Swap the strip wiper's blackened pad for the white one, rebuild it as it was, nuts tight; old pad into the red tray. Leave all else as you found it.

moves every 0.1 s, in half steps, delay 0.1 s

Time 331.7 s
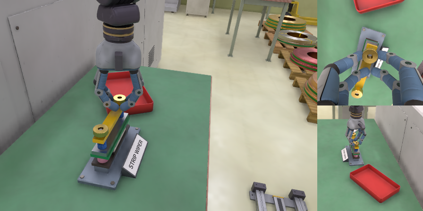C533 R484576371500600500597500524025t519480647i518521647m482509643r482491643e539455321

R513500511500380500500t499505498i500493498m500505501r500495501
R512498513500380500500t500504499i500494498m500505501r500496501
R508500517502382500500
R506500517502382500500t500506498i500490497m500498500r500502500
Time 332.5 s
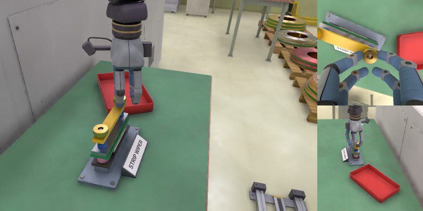C533 R487576378500600500458500591025t519480647i518521647m482511644r482489644e540456324

R489500513502382500500t499505498i500493498
R485500512500380502500t499504498i500494498m500504501r500496501
R483500508500380500500
R483498506502382500500t500507498i500490497m500498499r500502499
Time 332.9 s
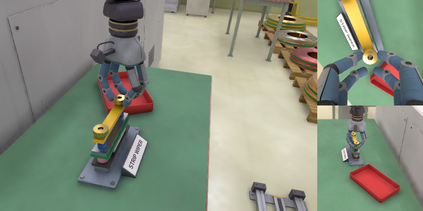C533 R485576380500600500405500530025t518480647i518521647m482515645r482486645e538457326

R482498500502382500500i500492498m500498500r500502500
R482498498500382502500i500491497m500497499r500503499
R481500496500382500500t499509497i500490497m500497499r500503499
R485500492502380500500t499507498i500492498m500499500r500501500
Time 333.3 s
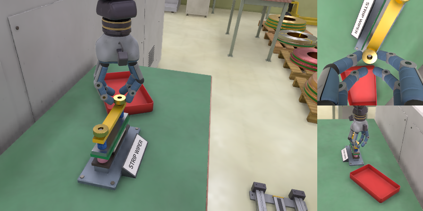C533 R481576379500600500413500451024t519479647i518520646m482512644r482488644e536458326

R485500490502380502500t499508498i501492498m500499500r500501500
R490500483500382502500t499507498i501493498m500502501r500498501
R492500483500382502500i501492497m500501500r500499500
R496500480502382500500t500508498m500500499r500500499
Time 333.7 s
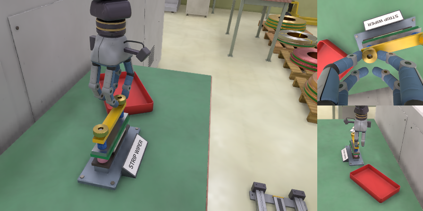C533 R479576377500600500467500405025t519479647i518520647m482512644r482488644e535458325

R500500482502382500500i501491497m500499499r500501499
R500500484500394500500t500510497i501490497m500498499r500503499
R505500487500414500500t499509497i501491497m500499500r500501500
R503500492500444500500t499507498i501492498m500501501r500499501
